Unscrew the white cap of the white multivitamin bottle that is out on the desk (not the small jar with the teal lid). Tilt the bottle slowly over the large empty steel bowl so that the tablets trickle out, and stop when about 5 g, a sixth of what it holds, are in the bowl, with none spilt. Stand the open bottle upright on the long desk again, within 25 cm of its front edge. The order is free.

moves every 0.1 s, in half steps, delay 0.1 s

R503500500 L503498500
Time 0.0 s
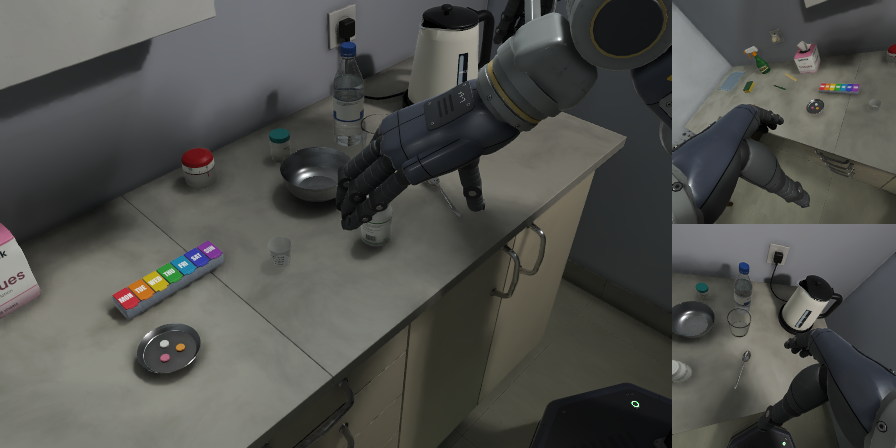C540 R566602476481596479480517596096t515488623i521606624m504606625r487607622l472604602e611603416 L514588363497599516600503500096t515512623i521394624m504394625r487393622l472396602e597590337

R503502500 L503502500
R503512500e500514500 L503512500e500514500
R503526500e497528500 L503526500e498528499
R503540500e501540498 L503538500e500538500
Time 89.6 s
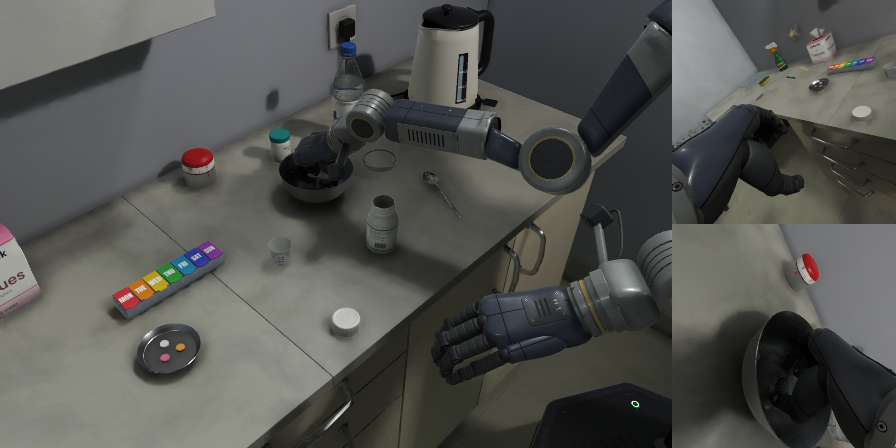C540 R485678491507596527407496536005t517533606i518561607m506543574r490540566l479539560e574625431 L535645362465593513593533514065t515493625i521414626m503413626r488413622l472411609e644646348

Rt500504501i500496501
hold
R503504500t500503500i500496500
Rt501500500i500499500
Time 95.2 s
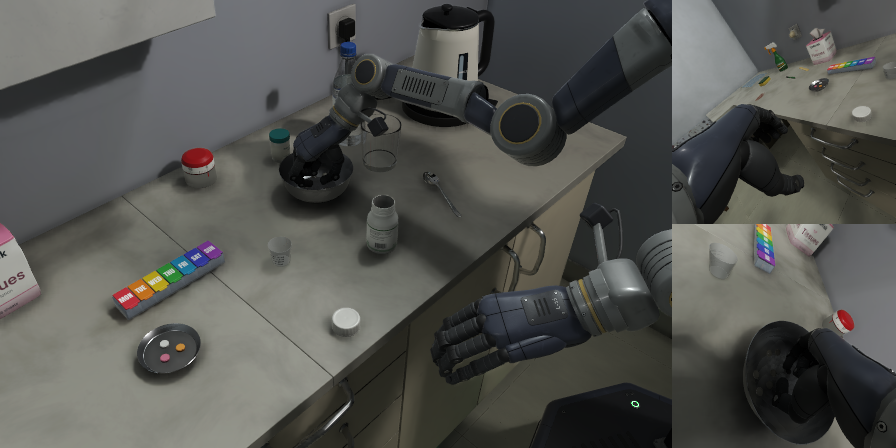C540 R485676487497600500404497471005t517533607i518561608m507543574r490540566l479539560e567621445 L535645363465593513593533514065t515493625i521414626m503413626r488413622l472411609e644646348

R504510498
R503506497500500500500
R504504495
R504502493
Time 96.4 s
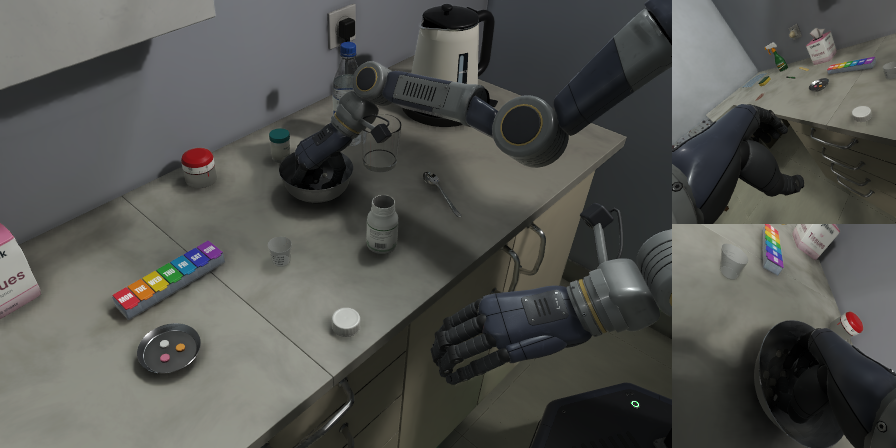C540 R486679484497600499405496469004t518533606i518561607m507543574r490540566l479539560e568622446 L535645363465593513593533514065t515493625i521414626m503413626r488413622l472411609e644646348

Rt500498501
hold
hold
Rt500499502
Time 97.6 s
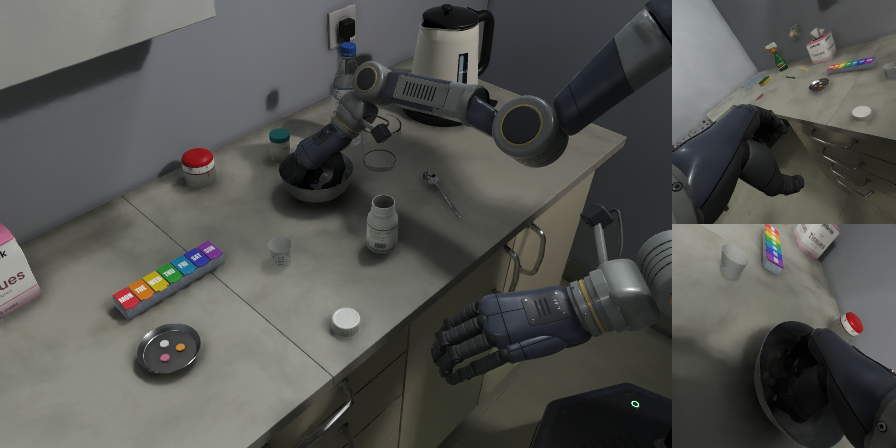C540 R486678484497600499405496469005t518533606i518561608m507543574r490540566l479539560e568622446 L535645363465593513593533514065t515493625i521414626m503413626r488413622l472411609e644646348

hold
hold
hold
Rt500498502
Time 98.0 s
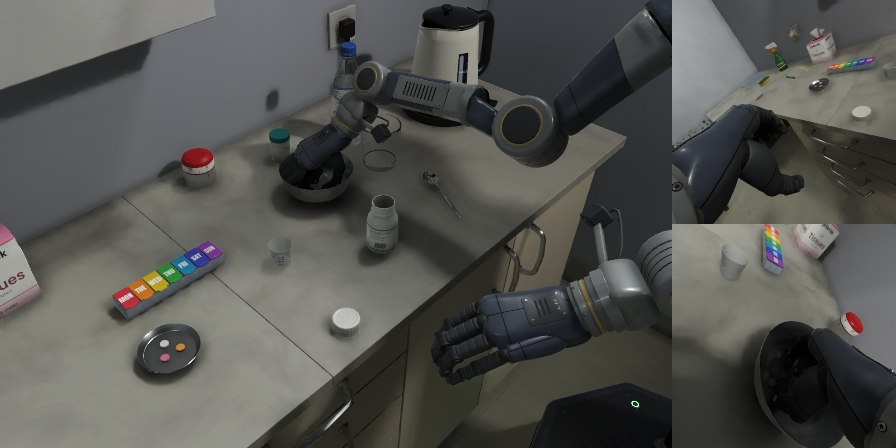C540 R485678484497600499405496469005t518533606i518561608m507543574r490540566l479539560e568622446 L535645363465593513593533514065t515493625i521414626m503413626r488413622l472411609e644646348

hold
hold
hold
hold
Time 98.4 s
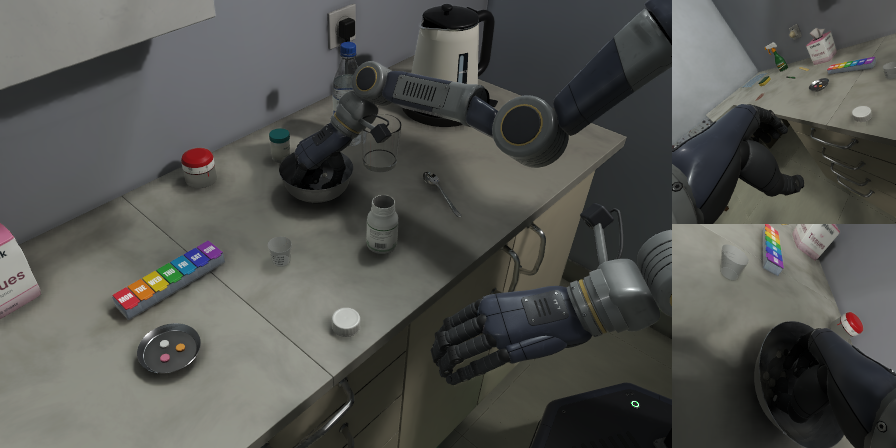C540 R485678484497600499405496469005t517533607i518562608m507543574r490540566l479539560e568622446 L535645363465593513593533514065t515493625i521414626m503413626r488413622l472411609e644646348

Ri500500499
Rt500498501
hold
hold
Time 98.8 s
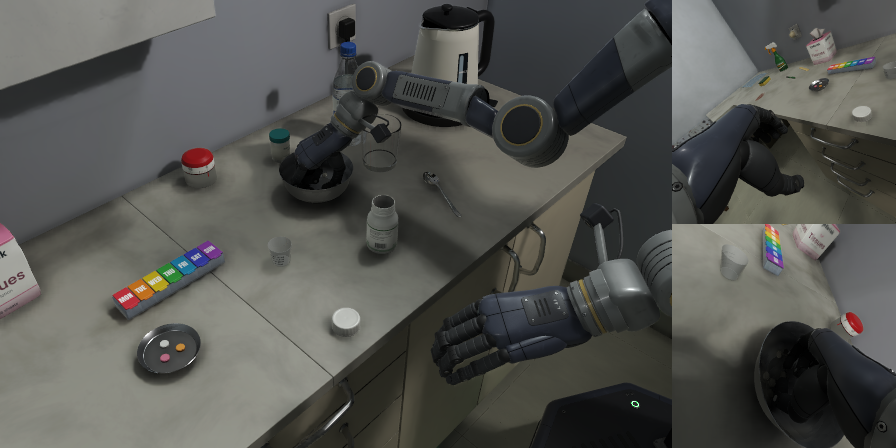C540 R485678484497600499405496469005t517533606i518561607m507543574r490540566l479539560e568622446 L535645363465593513593533514065t515493625i521414626m503413626r488413622l472411609e644646348

Ri500500501
hold
hold
hold
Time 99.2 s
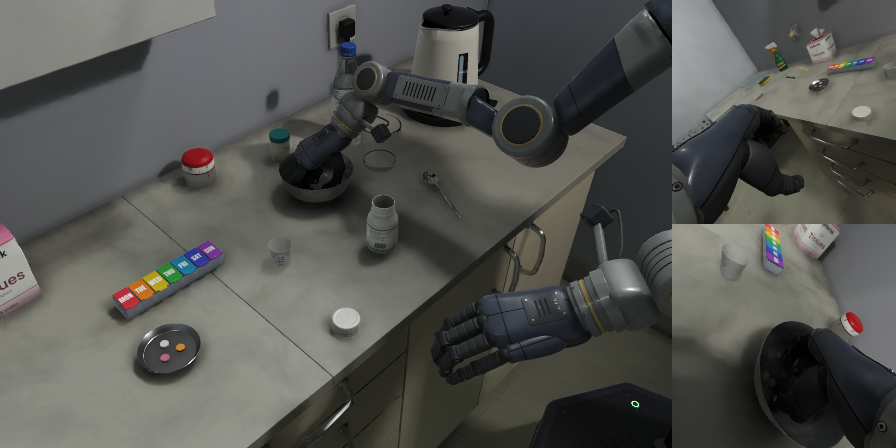C540 R485678484497600499405496469005t517533606i518561608m507543574r490540566l479539560e568622446 L535645363465593513593533514065t515493625i521414626m503413626r488413622l472411609e644646348

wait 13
Rt500498501
Rt500503500i500496500
R504500498t500504500
hold
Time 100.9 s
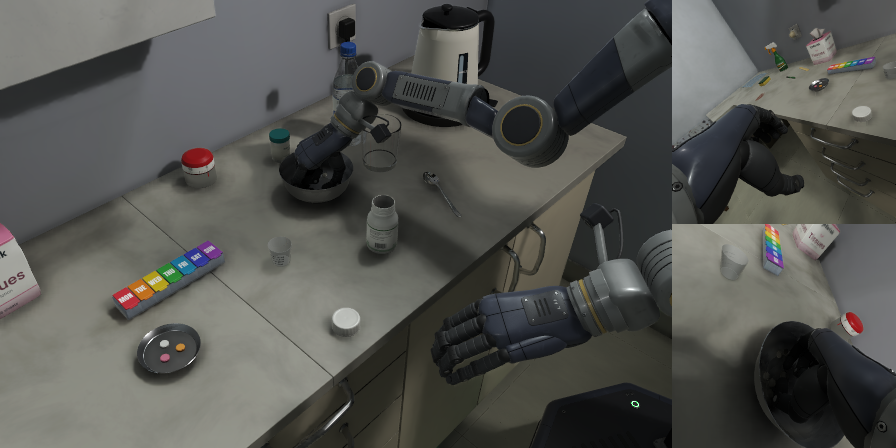C540 R485678484497600499405496469005t517533606i518561608m507543574r490540566l479539560e568622446 L535645363465593513593533514065t515493625i521414626m503413626r488413622l472411609e644646348

Rt500499500
R501498498t500498500m500500499r500500499l500500499
hold
Rm500500498r500501498
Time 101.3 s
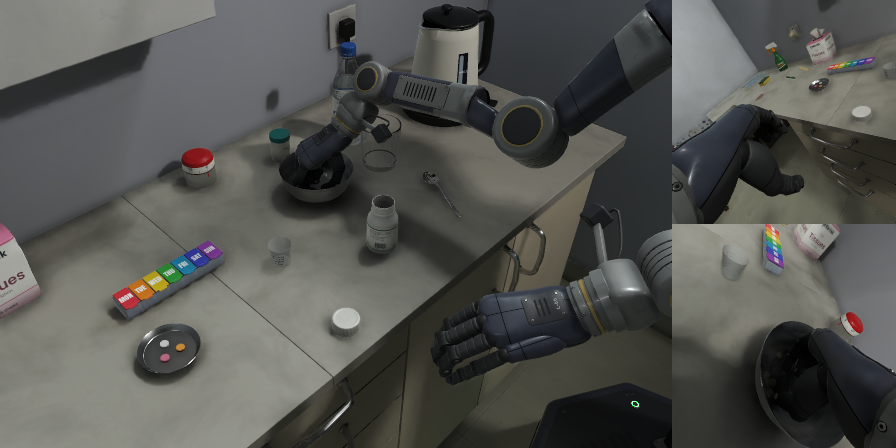C540 R486678484497600499405497469001t517535606i518558608m507543574r490540566l478539559e568622445 L535645363465593513593533514065t515493625i521414626m503413626r488413622l472411609e644646348

hold
Rt500501500
hold
Rl501500499
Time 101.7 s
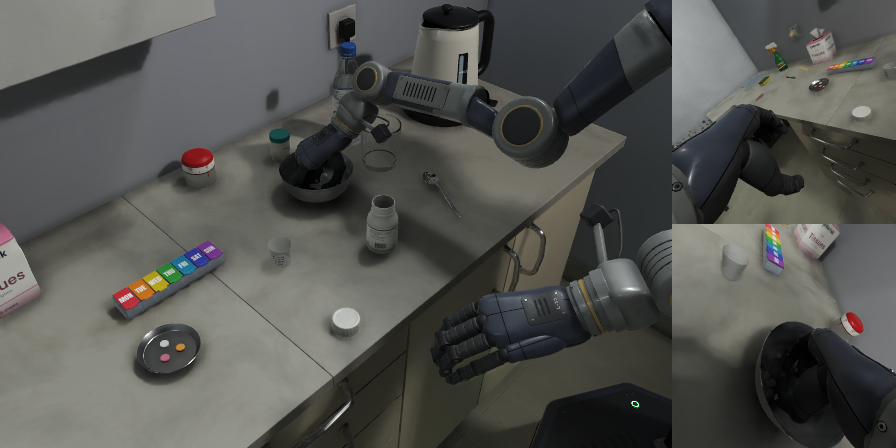C540 R486678484497600499405497469002t517534606i518557608m507543572r490541564l478539559e568622445 L535645363465593513593533514065t515493625i521414626m503413626r488413622l472411609e644646348

Ri500499500
hold
hold
hold
